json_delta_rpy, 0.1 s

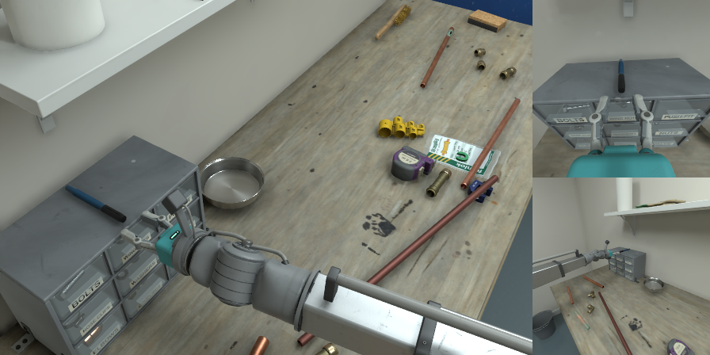R 778 -563 231, 70 -70 -13, -71 -71 0, 32. Camera 687 -5 837, -14 -71 -69, -98 19 0

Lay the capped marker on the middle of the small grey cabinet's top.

{"arm": {"position": {"x": -8.6, "y": 8.6, "z": 0.7}, "rotation": {"roll": -0.3, "pitch": -0.2, "yaw": 0.0}}}
